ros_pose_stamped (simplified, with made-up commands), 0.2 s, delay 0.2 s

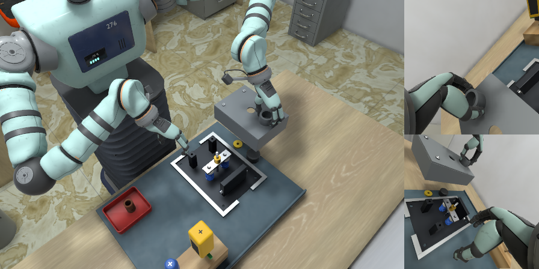R 413 -21 188, 1 1 -100, 93 37 1, 62, tips 13 2 105, 17 76 105, 4 76 105. L 544 218 225, -3 1 -100, -100 0 3, 32, tips 13 -17 104, 17 -61 105, 3 -62 105. Base. Camera 864 -262 877, -49 37 -79, 66 75 -5
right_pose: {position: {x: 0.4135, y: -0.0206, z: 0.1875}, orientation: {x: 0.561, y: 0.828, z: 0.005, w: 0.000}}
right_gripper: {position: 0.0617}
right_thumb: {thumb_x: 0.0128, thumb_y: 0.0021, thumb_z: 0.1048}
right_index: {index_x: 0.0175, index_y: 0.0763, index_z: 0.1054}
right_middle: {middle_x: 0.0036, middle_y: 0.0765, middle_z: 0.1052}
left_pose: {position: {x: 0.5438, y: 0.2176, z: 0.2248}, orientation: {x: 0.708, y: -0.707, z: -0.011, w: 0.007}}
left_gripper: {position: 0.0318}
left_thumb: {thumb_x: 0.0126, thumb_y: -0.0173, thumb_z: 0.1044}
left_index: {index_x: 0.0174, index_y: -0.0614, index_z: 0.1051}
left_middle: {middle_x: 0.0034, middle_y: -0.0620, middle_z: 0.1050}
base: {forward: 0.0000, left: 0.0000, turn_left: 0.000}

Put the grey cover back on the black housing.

right_pose: {position: {x: 0.3927, y: -0.0489, z: 0.1940}, orientation: {x: 0.515, y: 0.857, z: 0.003, w: -0.003}}
right_gripper: {position: 0.0616}
right_thumb: {thumb_x: 0.0129, thumb_y: 0.0028, thumb_z: 0.1048}
right_index: {index_x: 0.0175, index_y: 0.0764, index_z: 0.1054}
right_middle: {middle_x: 0.0036, middle_y: 0.0763, middle_z: 0.1050}
left_pose: {position: {x: 0.5438, y: 0.1410, z: 0.2257}, orientation: {x: 0.711, y: -0.703, z: -0.012, w: 0.003}}
left_gripper: {position: 0.0171}
left_thumb: {thumb_x: 0.0158, thumb_y: -0.0473, thumb_z: 0.0933}
left_index: {index_x: 0.0168, index_y: -0.0415, index_z: 0.0992}
left_middle: {middle_x: 0.0033, middle_y: -0.0520, middle_z: 0.1025}
base: {forward: 0.0002, left: -0.0001, turn_left: 0.000}
